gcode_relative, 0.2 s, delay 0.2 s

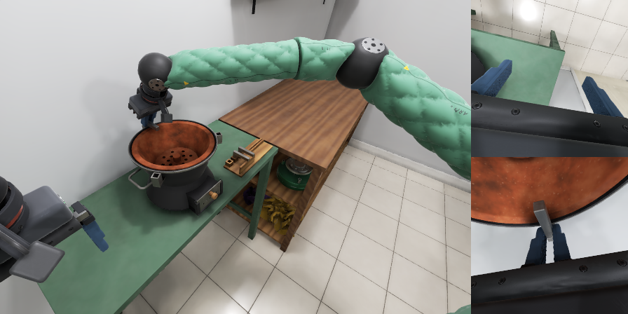R 1039 90 222, 50 6 -86, -12 99 0, 12. L 674 407 283, 0 0 -100, -12 99 0, 110. Base. Camera 443 329 595, 50 -57 -66, -72 -69 6

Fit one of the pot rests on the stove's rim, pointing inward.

T1 G91 G1 X0.0 Y0.0 Z-0.7 A-0.1 B-0.1 C0.0 S23.6
